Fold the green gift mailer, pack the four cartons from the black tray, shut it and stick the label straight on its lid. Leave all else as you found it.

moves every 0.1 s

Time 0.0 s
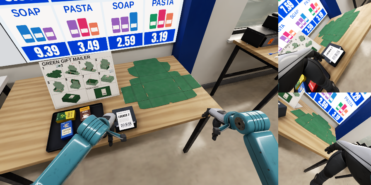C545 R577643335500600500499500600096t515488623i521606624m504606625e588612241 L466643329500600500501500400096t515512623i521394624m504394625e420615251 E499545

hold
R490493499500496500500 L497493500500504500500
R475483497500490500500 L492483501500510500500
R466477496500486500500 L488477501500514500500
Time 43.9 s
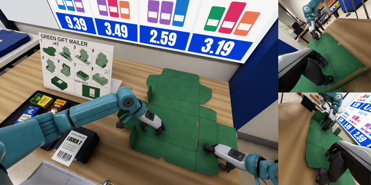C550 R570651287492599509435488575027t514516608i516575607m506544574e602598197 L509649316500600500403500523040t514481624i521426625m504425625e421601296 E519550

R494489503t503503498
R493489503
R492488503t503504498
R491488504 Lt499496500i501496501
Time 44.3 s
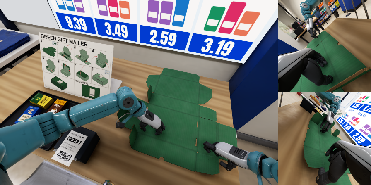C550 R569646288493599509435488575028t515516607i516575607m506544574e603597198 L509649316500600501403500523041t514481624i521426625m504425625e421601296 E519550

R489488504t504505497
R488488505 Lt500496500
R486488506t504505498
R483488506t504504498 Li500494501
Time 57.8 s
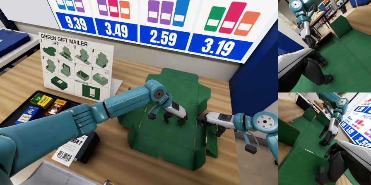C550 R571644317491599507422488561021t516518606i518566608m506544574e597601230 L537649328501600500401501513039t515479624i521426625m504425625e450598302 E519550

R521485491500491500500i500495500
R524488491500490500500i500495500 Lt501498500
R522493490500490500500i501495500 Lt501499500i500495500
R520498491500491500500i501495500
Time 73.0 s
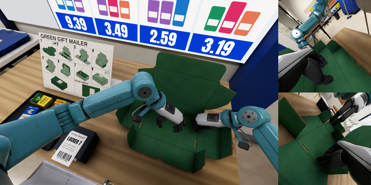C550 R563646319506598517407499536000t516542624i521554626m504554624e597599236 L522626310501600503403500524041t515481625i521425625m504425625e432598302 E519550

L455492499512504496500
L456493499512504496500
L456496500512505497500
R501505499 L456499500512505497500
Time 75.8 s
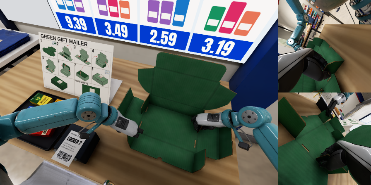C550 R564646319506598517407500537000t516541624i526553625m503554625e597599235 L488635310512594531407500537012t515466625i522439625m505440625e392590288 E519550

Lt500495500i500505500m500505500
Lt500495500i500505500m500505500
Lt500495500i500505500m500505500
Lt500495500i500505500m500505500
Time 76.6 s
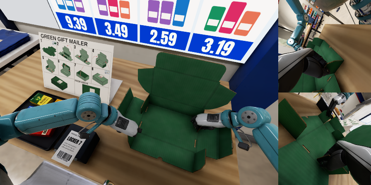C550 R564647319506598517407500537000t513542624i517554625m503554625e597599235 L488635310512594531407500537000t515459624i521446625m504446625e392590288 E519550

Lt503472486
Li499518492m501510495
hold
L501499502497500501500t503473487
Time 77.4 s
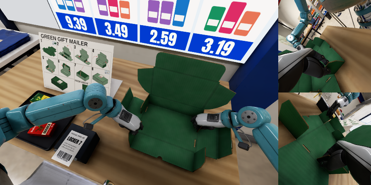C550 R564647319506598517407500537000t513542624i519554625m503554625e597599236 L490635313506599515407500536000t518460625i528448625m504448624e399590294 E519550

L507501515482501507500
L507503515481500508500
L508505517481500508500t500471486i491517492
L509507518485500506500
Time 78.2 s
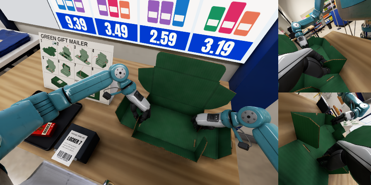C550 R564647319506598517407500537000t514542624i520553625m503554625e597599236 L497636325494598480407501537000t517458624i525447625m504445626e420591307 E519550

L504523512506500499500
L502520508505500500500
L499514503503500500500
Lt504474487m501512493
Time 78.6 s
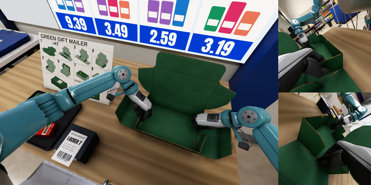C550 R564647319506598517407500537000t514542624i520553625m503554625e597599236 L499640329495599486407501537000t515457624i525447625m504444627e422592307 E519550

hold
hold
R500503501 L499511501502500501500
R500501502499501500500 L501515506504501500500t505474487m499513493
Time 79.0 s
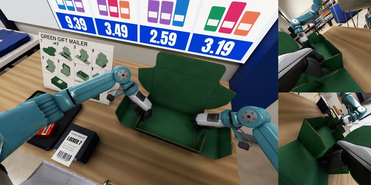C550 R564647319506598517407500537000t514542624i520554625m503554625e597599236 L499641330496599488407500537000t515457624i525447625m506444626e423592307 E519550

R499501498504500500500 L500515503504501499500
R497502492512498501500 L497510495
R496503487517496501500m501492496 L494507488501499500500
R496503486519495501500 L494506486
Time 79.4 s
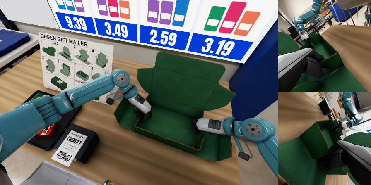C550 R562646316505593535406492533000t514542624i520553625m504554625e598601227 L498643328497599490407501536000t514458624i525447625m503444626e421593305 E519550

R497503489515496501500 L495505489t507473487
R499503494508498501500 L496505493501499501500
R499503498
hold
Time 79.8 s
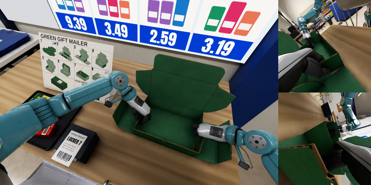C550 R562647314503589545405488530000t514542624i520553625m504554625e599602219 L498643326497599490407500535000t514458624i525448625m503444626e419593304 E519550

L499506498500500500500
R500501500 Lt508473487
hold
hold
R499503501505500498500 L498508501
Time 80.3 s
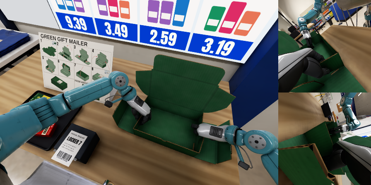C550 R562647314502589545405488530000t514542624i520553625m504554625e599602219 L498643326497599490407501535000t515458624i525448624m503444626e419593304 E519550

R499507502512501495500 L499511505500501501500
R500509502516501494500 L499511505t509473487i495515493m502514492
R500508500518501493500 L499508503501501500500
R500507500513502492500
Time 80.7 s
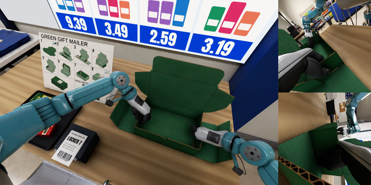C550 R561648315509577563405489528000t514542624i520553625m504554625e597604212 L498645328496599490407501537000t517458624i525447625m506445626e420593304 E519550

R499505501506504492500
R500505501501504494500
hold
R501505501
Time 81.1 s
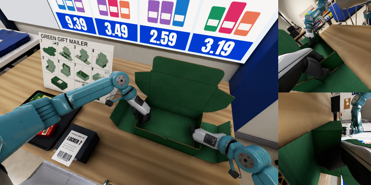C550 R561648315518574565405494532000t515542624i520553625m504554625e594606210 L498645328497599490407501537000t517458624i525447625m506445626e420593304 E519550

Rt506526488i500481491m501491495
hold
R501505501502500499500
R501505501503500498500
hold
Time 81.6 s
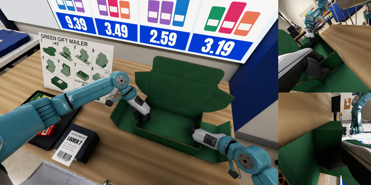C550 R561648316518573566405495532000t515542624i519553625m505554625e594606210 L498645328497599490407501537000t517458624i525447625m506445626e420593304 E519550

Lt508473487m498514492
hold
hold
Lt508472486i495515493m503511494
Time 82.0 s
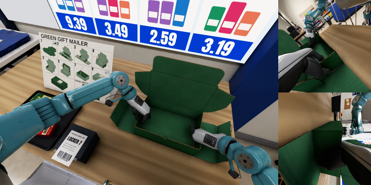C550 R561648316518573566405495532000t515542624i519553625m505554625e594606210 L498645328497599490407501537000t517459624i525448625m501446625e420593304 E519550

Lt508473487
Lt504487495i497507497m502505498
L500505500t499500500i499500500m499500500
L500503500t499501500i500499500m498499500
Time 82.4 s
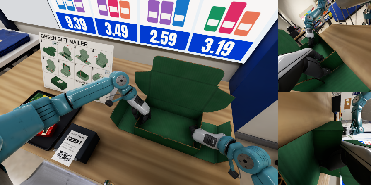C550 R561648315518573566405495532000t515542624i519553625m505554625e594606210 L498645328496599490407500537000t517460625i525447625m502445626e420593304 E519550

L500501501t500501500i500498500m498499500
Rt506525488m500490494 L500491501t500501500i500498500m499498500
L500476502t500503500i501497500m499497500
L501462502500499497500t499509499i499491500m501491499
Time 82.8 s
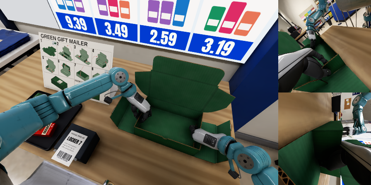C550 R561647315518573566405495532000t515541624i519553625m504554625e594606209 L498638328497600490407501537005t517463625i526443625m500442626e419592305 E519550

L500455502499498494500t499514499i499486500m501487499
L497453504498497492500t499517500i497483501m502486500
L494453507498497490500t499518500i497482500m502484500
L488463512498496488500t500518500i498482500m502482500
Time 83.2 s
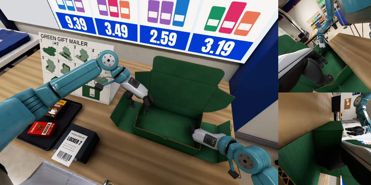C550 R561648315518573566405495532000t515541624i519553625m504554625e594606210 L496618330511599489406514533045t515483624i522423625m502423625e414587307 E519550

L480477517498495485500t500518500i498482500m502482500
L475488520497495484500t500519500i499483500m501482500
L473494521497495484500t500514500i499482499m501482500
L473497521498494484500t500515499i500487499m501485500
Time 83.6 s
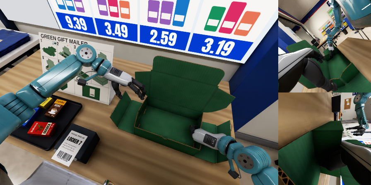C550 R561648315518573566405495532000t515541624i519553625m504554625e594606209 L486612338535593487410537524090t515504624i521398625m504400625e404587302 E519550

L473499521498494484500i500492499
L476505520498495484500
L481514518497495483500m500499500
L489528514497495485500
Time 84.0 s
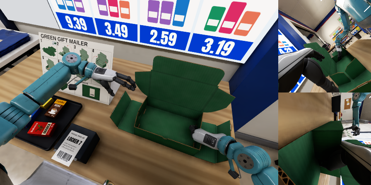C550 R561648315518573566405495532000t515541624i519553625m504554625e594606210 L477615346558580488421559515096t515512623i521394624m504394625e402591296 E519550

Rt505525489m501491495 L498542510498495487500e517518493
L504548506499496489500
L505547504499496491500
L504535503499497493500
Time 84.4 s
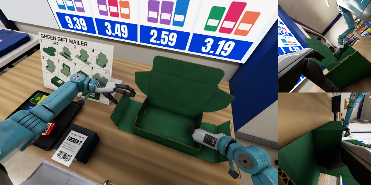C550 R561647315518573566405495532000t515541624i519553625m504554625e594606209 L479634349571569490431572509096t515512623i521394624m504394625e411598294 E519550

L503520502
L502508501
hold
L500500501500500500500
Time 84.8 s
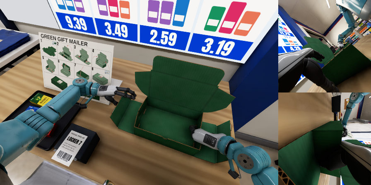C550 R561648315518573566405495532000t515541624i519553625m504554625e594606209 L480637349572568490432573509096t515512623i521394624m504394625e415599295 E519550

hold
hold
hold
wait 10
L497479501t500490501i500510501m500506500
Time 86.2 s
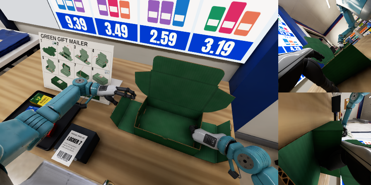C550 R561647315518573566405495532000t515541624i519553625m504554625e594606209 L479636349573568490432573509096t515512623i521395624m504394625e415599295 E519550

L494459502501501502500t500485501i500516501m500511500
L490459501502502508500t500485501i500514501m500512500
Rt504525488i500482491m501490494 L488472499502504513500t500488500i500512500m500512500e474480504
L488485498503505516500t500487500i500512500m500512500
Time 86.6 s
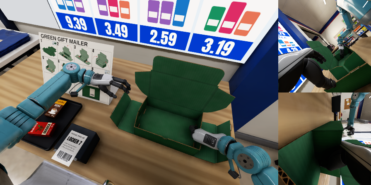C550 R561648315518573566405495532000t515541624i521553625m504554625e594606210 L474621349562578490423563514067t515494624i521414625m504409625e405594295 E519550

L489495497503505517500t500487500i500511500m500512500
Ri499484493 L491502496503505517500t500488500i500512500m500512500
L493506496503505516500t500490500i500512500m500512500
Ri496488495 L497512496503504513500t500492500i500505500m500512500
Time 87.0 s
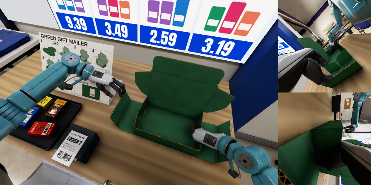C550 R561647316519572567405494532000t517539625i528550624m505552624e594606209 L470623347540591490412541523038t515479625i521429625m505424626e400588298 E519550

Rt501527488i493495498 L501519496502503509500t500498500i500504500m500505500
Ri494492497 L505522497t500497500m500505500
Ri497486493 L507521498500500501500t500495499i500506499m500502499
Ri498483492 L508520497t500499500i500501500m500502500
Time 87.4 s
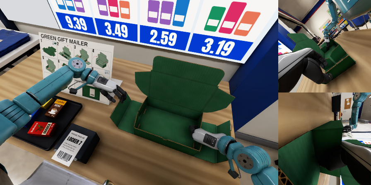C550 R561647316519573566405495532000t516542624i522553625m505554624e594606209 L472632346535593491410536525028t515475624i521433625m505431625e402589298 E519550

L507518497t500499500
Ri496486494 L504512499t500501500
Ri493491496 L503505500
Ri494490495
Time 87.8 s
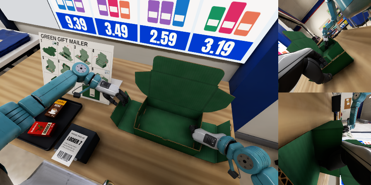C550 R561647316519572567405495532000t516541624i523553625m505554624e594606209 L473636345535593491410536524029t515475624i521432625m505431626e404592297 E519550

Rt503526488i496485493
hold
Rt504525489i498483492
Ri500481491
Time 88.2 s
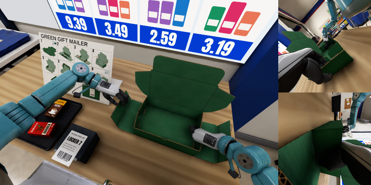C550 R561647316519573566405495532000t515541624i520553625m505554624e594606210 L473636345535593491410536524029t515475624i521432625m505431626e404592297 E519550

Lt500498500i500503500m500503500
Lt500496500i500505500m500505500
Lt500496500i500505500m500506500
Lt500496500i500506500m500506500
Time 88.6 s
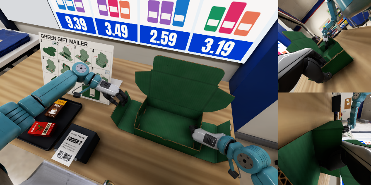C550 R561648316519573566405495532000t515541624i519553625m505554624e594606210 L473636345535593491410536524020t515472624i521436626m505436626e404592297 E519550

Lt500497500i500506500m500506500
Lt500497500i500506500m500506500
Lt500497501i500506500m499506500
Lt500496500i500506499m499506499
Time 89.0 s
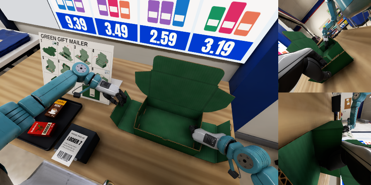C550 R561648316519573566405495532000t515541624i519553625m505554624e594606210 L473636345535593491410536524010t516468625i521444626m504443626e404592297 E519550

Lt500495500i500506500m500506500
Lt500494500i500505500m500505500
hold
Lt500499499
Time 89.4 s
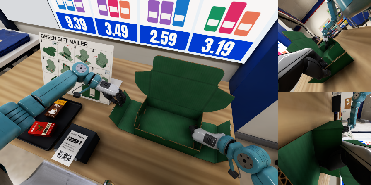C550 R561648316519573566405495532000t515541624i519553625m505554624e594606210 L473636345535593491410536524001t516464625i521449626m504448626e404592297 E519550

Lt500494497i499504498m500503498
Lt501489496i499507497m501504497
Lt501486495i499508496m501505497
Lt501487496i500507497
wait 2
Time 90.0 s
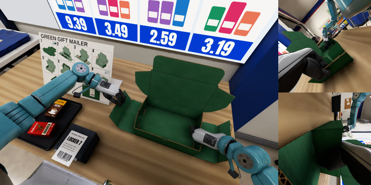C550 R561648316519573566405495532000t515541624i519553625m505554624e594606210 L473636345535593491410536524000t515463624i522450625m504448625e404592297 E519550

L505497499502500508500
L511493496504500516500
L516487495505500519500
Rt504526488m500491495 L518482494505500519500
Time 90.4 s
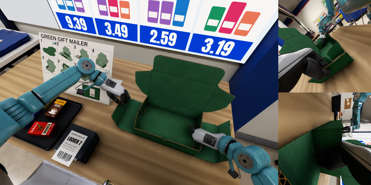C550 R561647316519573566405495532000t515541624i519553625m505554624e594606210 L477633344517599495405517526000t516463624i522450625m504448625e404589300 E519550

L522477493505500519500
L525475491505500519500
Rm501492497 L523477492504500516500
L518484494503500511500
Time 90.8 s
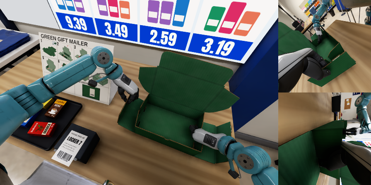C550 R561647316518572567405495532000t514541624i519553625m504553624e594606209 L485623341489599503404489526000t515463624i522450625m504448625e411584308 E519550

L503498500500500502500
L488511505498500494500
L481517507497499490500
L484517507497499490500
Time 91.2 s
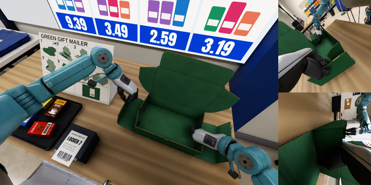C550 R561647315519572567405495532000t514541624i519553625m505553625e594606209 L483626341494600502404493526000t515463624i522450625m504448625e408584306 E519550

L491511504498500494500
hold
hold
hold
Lt501494498i499504499m500503499
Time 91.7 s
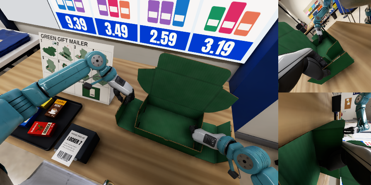C550 R561647316519572566405495532000t514541624i519553625m505553625e594606209 L480628342499600500403499526000t515463624i522450625m504448625e406585304 E519550

L501499501t500501500i500501500m500501500
Li500499500m500499500
Lt500501500i500498500m500498500
Lt500501500i500497500m500497500
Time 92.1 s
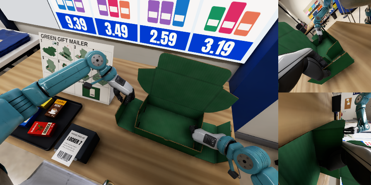C550 R561648316519572566405495532000t514541624i519553625m505553625e593606209 L480628342499600500403499526003t515465624i522448625m504447626e406585305 E519550

L500498501t500502500i500497500m500497500
L500488500t500509500i500488501m500489500
L500478501500500499500t500513500i500483500m500487499
L499474503498499494500t500517500i500480500m500482500
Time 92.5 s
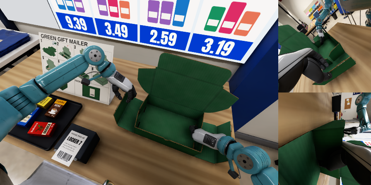C550 R561648316519572566405495532000t514541624i519553625m505553625e593606209 L480621342501600500403501526025t515475624i522435626m504435625e406584306 E519550

L497477505497498488500t500518500i500481500m500482500
L496484507497498483500t500518500i499482500m500482500
L496491507496498482500t500518500i499482500m500482500
L496495507496497482500t500516501i500482500m500482500
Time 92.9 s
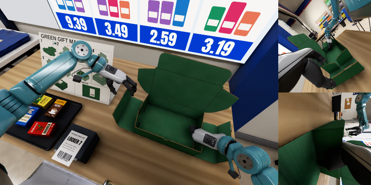C550 R561648316519572566405495532000t514541624i519553625m505553625e594606209 L480615345525597495406525522072t515498625i521411626m504411626e402584303 E519550

L496498507496497481500t500518498i500484499m500482500e494508489
L496499507496497481500t500512498i500489499m500485500
L496500507496497482500i500492498
L497502507496498482500i500496499
